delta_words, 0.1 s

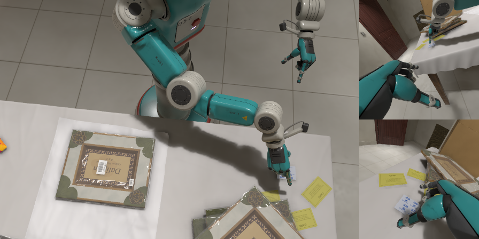R 271 809 213, 49 87 -7, -10 -2 -99, 47, tips 10 -8 81, 10 69 82, 4 29 49, -7 26 44, -14 26 40. L 305 782 480, -38 87 -33, -39 17 91, 46, tips 10 7 81, 10 -69 82, 4 -29 50, -7 -26 44, -14 -25 40. Camera 849, 0 92 39, 100 0 0

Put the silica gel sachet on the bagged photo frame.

R right 2 down 3 near 1 tipaway 0 close 1t501501501i500500500m500500500r501500500l500499501 L right 2 away 2 tipaway 0t500500500i500499500m500500500r500500500l500500500
